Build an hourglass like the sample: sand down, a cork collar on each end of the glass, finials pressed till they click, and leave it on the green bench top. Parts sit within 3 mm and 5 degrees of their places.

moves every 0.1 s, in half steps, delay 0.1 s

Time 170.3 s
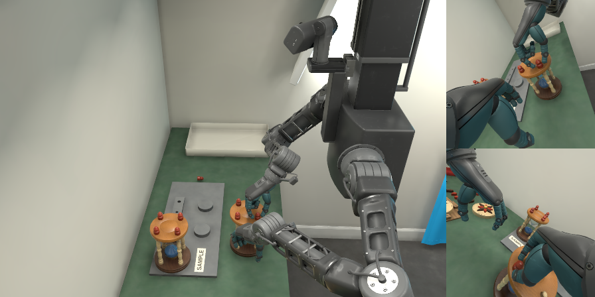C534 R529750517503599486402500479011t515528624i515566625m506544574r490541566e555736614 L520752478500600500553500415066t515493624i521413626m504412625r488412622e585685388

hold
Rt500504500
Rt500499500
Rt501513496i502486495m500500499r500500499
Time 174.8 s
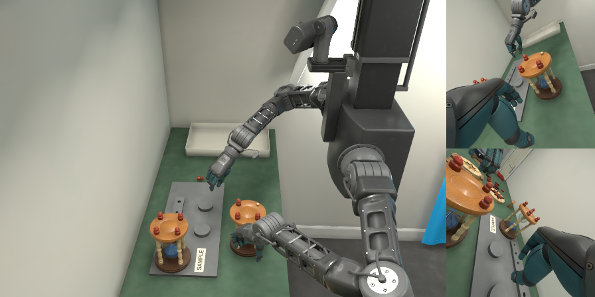C534 R489761571467595503447485416015t515526625i515568625m507544575r490540566e572706660 L520752478500600500553500415066t515493624i521413626m504412625r488412622e585685388

R471550596513466518500
R478542589511470518500e512452523
R483534580510472515500
R484528574509476512500
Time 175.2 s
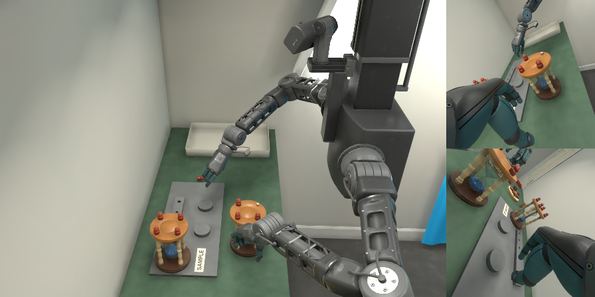C534 R484770589456590502468486406015t515526625i515568625m507544575r490540566e575698664 L520752478500600500553500415066t515493624i521413626m504412625r488412622e585685388

R488526567508478511500
R488528567508478511500
R486532579511474513500e524532498
R482536593512468516500e523542492
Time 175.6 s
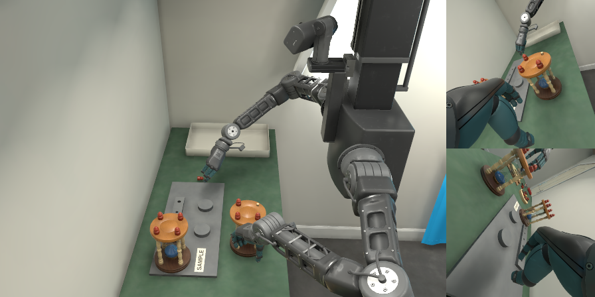C534 R480776607447585499488491401015t515526625i515568625m507544575r490540566e579698666 L520752478500600500553500415066t515493624i521413626m504412625r488412622e585685388

R484538599511468518500e512536491
R482536593511470518500
R487536568509476512500
R492538539505486507500
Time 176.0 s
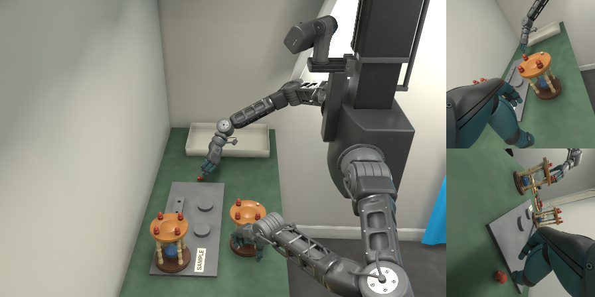C534 R477784626439579493510498401015t515526625i515568625m507544575r490540566e580706663 L520752479500600500553500415066t515493624i521413626m504412625r488412622e585685388

R496528516
R500512504
R499502502502500501500
R500500500
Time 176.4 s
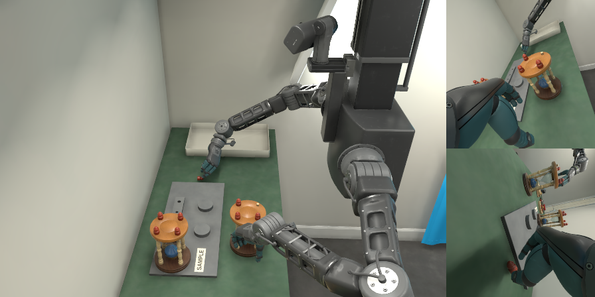C534 R476788628438578492512499401015t515526625i515568625m507544575r490540566e579708661 L520752478500600500553500415066t515493624i521413626m504412625r488412622e585685388

hold
R501504498501502503500
R500508500502504505500
R501510498501504507500
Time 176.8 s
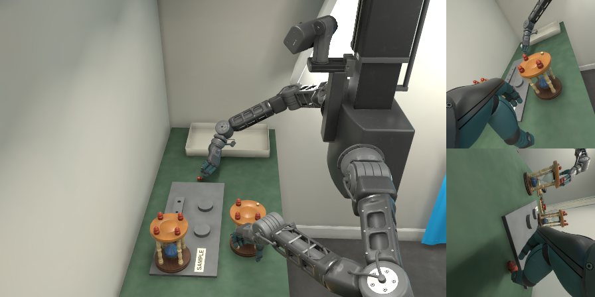C534 R476789628436576493511500401015t515526625i515568625m507544575r490540566e580709661 L520752478500600500553500415066t515493624i521413626m504412625r488412622e585685388

R501512498499504506500
R502512497498504508500
R501512498500504509500
R501512498501502507500
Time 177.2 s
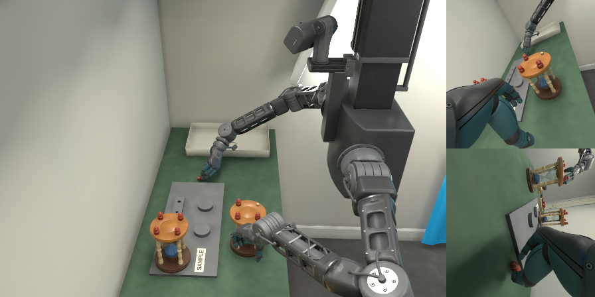C534 R476791628431573495508500400015t515526625i515568625m507544575r490540566e582711661 L520752478500600500553500415066t515493624i521413626m504412625r488412622e585685388

R497510498500502504500
R494508499498502503500
R492508498
R492508498
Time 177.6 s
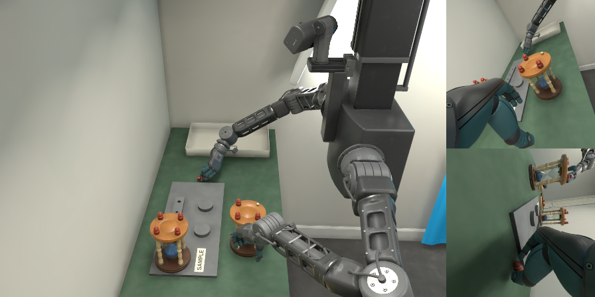C534 R475793628429571495507500400015t515526625i515568625m507544575r490540566e582713660 L520752478500600500553500415066t515493624i521413626m504412625r488412622e585685388

R489506499
R491506500
R493504501
R493506501
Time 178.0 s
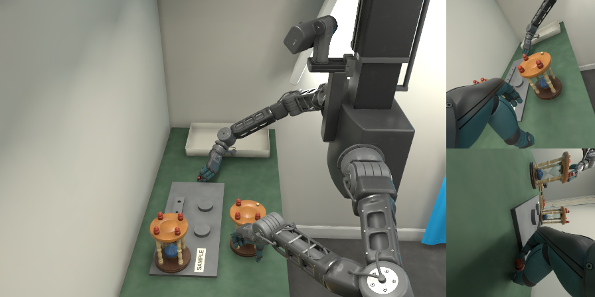C534 R473794627429571495507500400015t514526625i515568625m507544575r490540566e580715658 L520752478500600500553500415066t515493624i521413626m504412625r488412622e585685388

R503500499
hold
hold
hold
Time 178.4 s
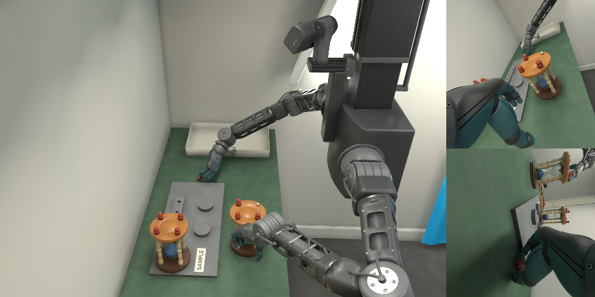C534 R474794627429571495507500400015t514526625i515568625m507544575r490540566e580714659 L520752478500600500553500415066t515493624i521413626m504412625r488412622e585685388

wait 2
R500498500t501506500i500496500
R499498497
Rt500506500i500496500
R500500496t500505500i500495500
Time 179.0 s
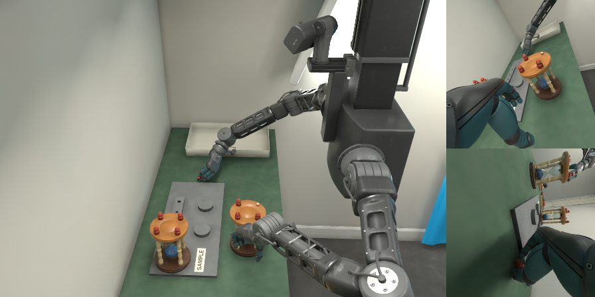C534 R474794627429571495507500400008t515531625i515565625m507544575r490540566e580714659 L520752478500600500553500415066t515493624i521413626m504412625r488412622e585685388

Rt499505500
Rt500505498i500495498
Rt502518493i503483494m500500497r500500498
Rt504529487i505472488r500500497
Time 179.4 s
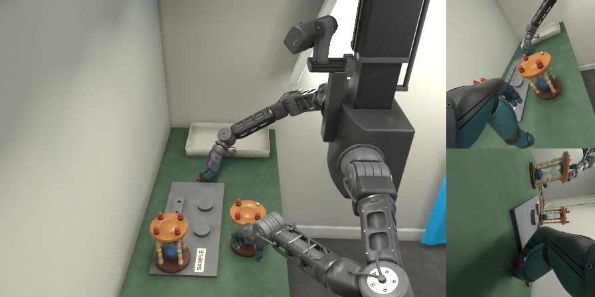C534 R474794627429571495507500400005t515533624i515563625m507544574r490540566e580714659 L520752478500600500553500415066t515493624i521413626m504412625r488412622e585685388

Rt504532485i506470486m500500497
Ri505469485m500500497r500500497
R500496500i505469485m500500497r500500497
R501476498m500500497
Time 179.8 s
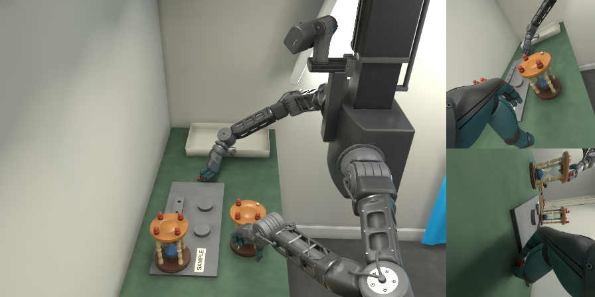C534 R474794627429571495507500400003t515535624i516562625m507544570r490540562e580714659 L520752478500600500553500415066t515493624i521413626m504412625r488412622e585685388

R503454490499502497500m500500497r500500497
R507444463493508484500
R512442433484516471500m500500497r500501497
R518442410477522460500
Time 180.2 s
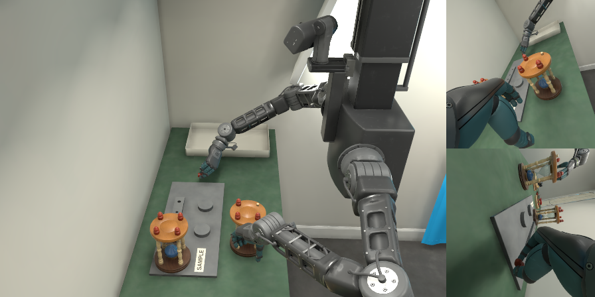C534 R475784621435576495502496400003t515535624i515562625m507544567r490540559e581709662 L520752479500600500553500415066t515493624i521413626m504412625r488412622e585685388

R523442398474526456500m500500497r500501498e475460509
R523444394473526453500e469464503
R525446395473526453500
R532448397473526453500m500501498r500501499
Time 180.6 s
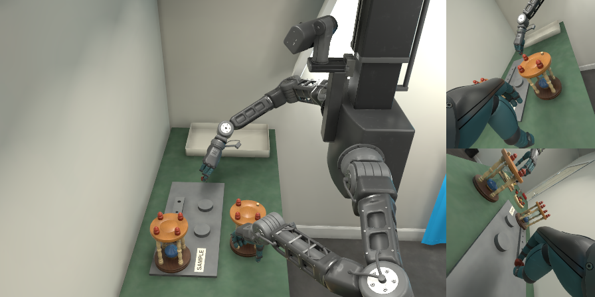C534 R480773599461592489480480404003t515535624i515562625m507544564r490541557e577701664 L520752478500600500553500415066t515493624i521413626m504412625r488412622e585685388

R542450400472526452500
R551452405472528452500
R557456410473528453500
R567460416473526453500e494482503
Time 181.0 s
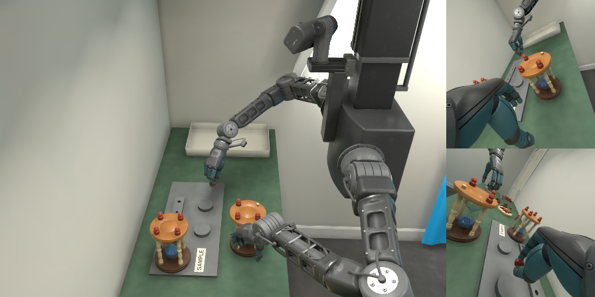C534 R493761574495596473449474418003t515535624i515562625m507545562r490542556e572696663 L520752478500600500553500415066t515493624i521413626m504412625r488412622e585685388

R575462418472526452500
R577462419473526453500
R579464420473526453500
R579464420473528453500
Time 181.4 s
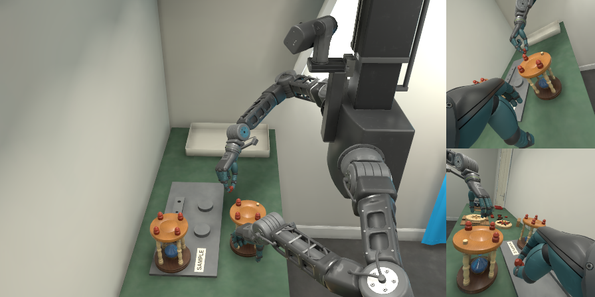C534 R511752555520586453427481434003t515535624i515562625m507545562r490542556e571694664 L520752478500600500553500415066t515493624i521413626m504412625r488412622e585685388

R580466423473528453500
R573470426474524456500
R563478437478520462500
R542496457484514475500
